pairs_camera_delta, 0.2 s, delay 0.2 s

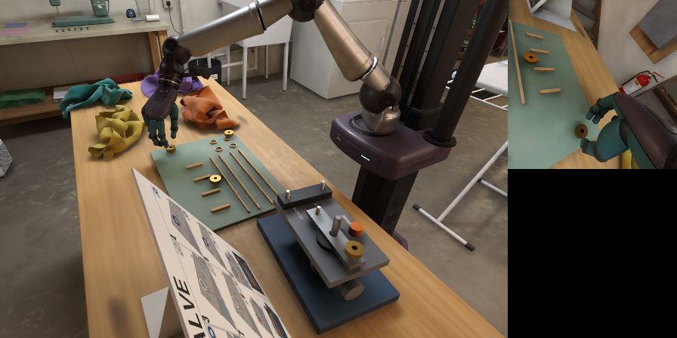R -238 -85 851, -2 81 59, -38 54 -75, 33, tips 15 23 124, 24 71 126, 7 71 125, -10 40 66, -22 39 60. Base. Camera 492, 1 -80 -59

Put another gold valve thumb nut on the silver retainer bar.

position x=+1 y=+7 z=+4 rotation rx=+0.1 ry=+0.0 rz=+0.1 grip=-1 thumb thumb_x=+0 thumb_y=+0 thumb_z=+0 index index_x=+0 index_y=+0 index_z=+0 middle middle_x=+0 middle_y=+0 middle_z=+0 ring ring_x=+0 ring_y=+0 ring_z=+0 little little_x=+0 little_y=+0 little_z=+0 | base forward=+0 left=+0 turn_left=+0.0
